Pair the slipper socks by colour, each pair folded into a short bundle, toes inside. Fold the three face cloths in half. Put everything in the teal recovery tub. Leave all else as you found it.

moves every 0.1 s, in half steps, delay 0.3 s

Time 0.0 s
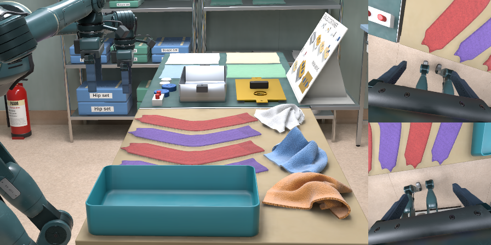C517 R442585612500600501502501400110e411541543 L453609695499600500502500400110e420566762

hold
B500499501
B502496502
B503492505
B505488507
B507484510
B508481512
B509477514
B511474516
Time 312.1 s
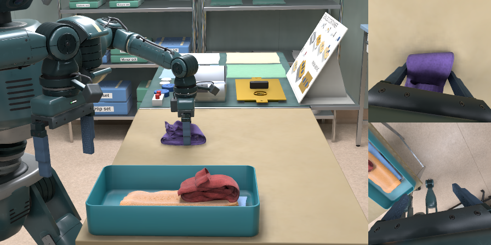C517 R448588485500600500452500412109e389535439 L501636645500600499497499400092e441562687

hold
L499502501503500500497
hold
hold
hold
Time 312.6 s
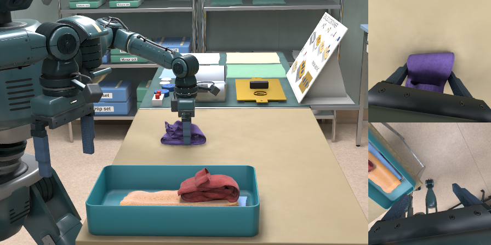C517 R448588485500600500452500412109e389535439 L501636645500600499497499400090e441562687

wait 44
L500504503500500500497
hold
hold
L500504500503500500497
hold
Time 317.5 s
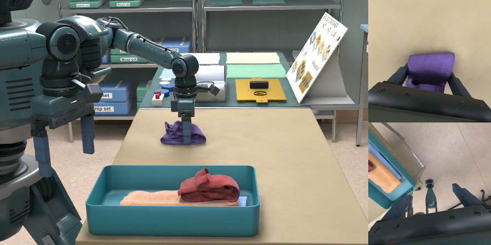C517 R448588485500600500452500412109e389535439 L501636645500600499497499400084e441562687

L499504501501500501497
hold
hold
L500504503501500499497
hold
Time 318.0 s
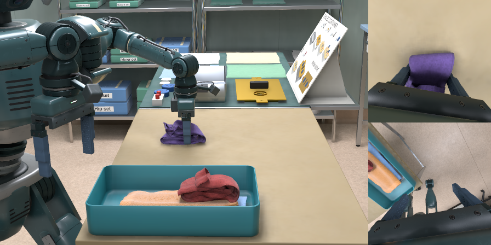C517 R448588485500600500452500412109e389535439 L501636645500600499497499400078e441562687

L499504501503500500497
hold
L500504503501500501497
hold
hold
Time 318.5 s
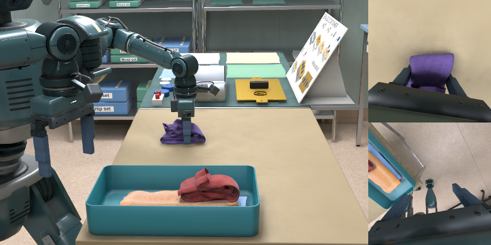C517 R448588485500600500452500412109e389535439 L501636645500600500497500400073e441562687

hold
L499504501503500500497
hold
L499504501501500501497
hold
L500504503501500499497
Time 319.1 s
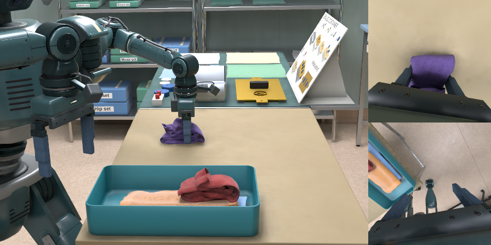C517 R448588485500600500452500412109e389535439 L501636645500600499497499400067e441562687

hold
hold
L500504503501500501500
L500504503501500501497
hold
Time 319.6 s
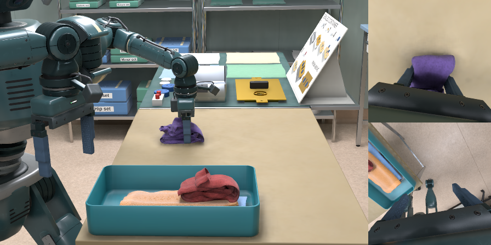C517 R448588485500600500453500412109e389535439 L501636645501600499497499400062e441562687

L499504501503500500497
hold
L499504501501500501497
hold
L500504503500500500497
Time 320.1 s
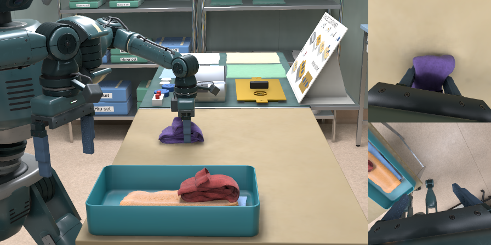C517 R448588485500600500452500412109e389535439 L501636645500600500497500400056e441562687

hold
L500504503503500500497
hold
L499504501500500500497
L499504501500500500500
